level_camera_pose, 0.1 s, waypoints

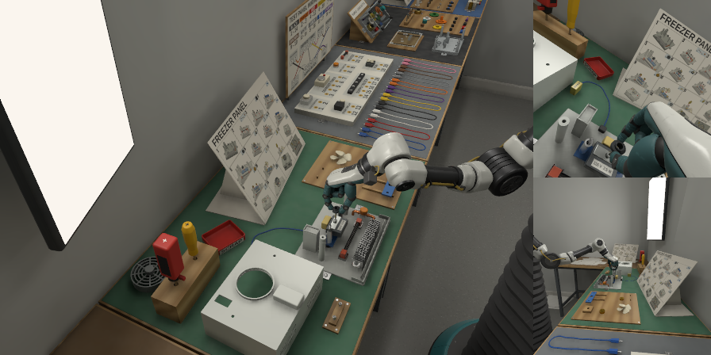R 161 820 842, -7 99 -12, -89 0 45, 6, tips 16 34 124, 16 64 125, 6 45 63, -10 42 56, -22 41 51. Base. Camera 927, -2 64 76, 100 3 0
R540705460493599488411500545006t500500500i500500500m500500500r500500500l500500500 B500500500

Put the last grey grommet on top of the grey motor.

R541714461494599487411500545000t500506498i500494498l501500501 B500501500
